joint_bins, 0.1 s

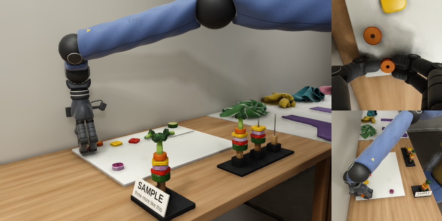R joints 100 -4 -134 38 -68 41 -14, 1039 -19 12, -1 1 -100, -86 50 2, 21, tips 0 -23 158, 15 20 160, -15 21 160. Torso joints 626. Camera 291 642 349, 52 -82 -21, -85 -53 -4

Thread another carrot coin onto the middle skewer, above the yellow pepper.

128 128 128 128 128 128 128 38 128 128 128 128 128 128 128 129 128 128
